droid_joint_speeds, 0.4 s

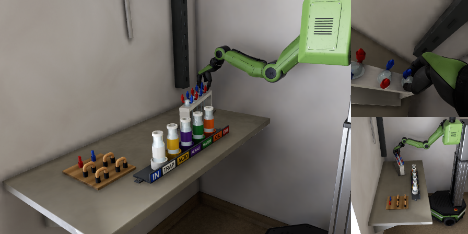R joints 37 3 73 -73 4, 682 -186 922, 0 0 -100, 100 -9 0, 17, tips 16 31 124, 24 61 124, 5 65 125, -10 42 57. Torso joints 756. Base. Camera -221 1219 1344, 59 -74 -33, -79 -61 -4

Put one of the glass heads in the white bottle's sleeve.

[0.03, 0.00, 0.09, -0.12, 0.00, 0.98, 0.000, 0.019, -0.007, -0.002, -0.010, -0.002, 0.000, -0.008, -0.003, 0.000, 0.000, 0.000, 0.000, 0.000, 0.000, 0.000]
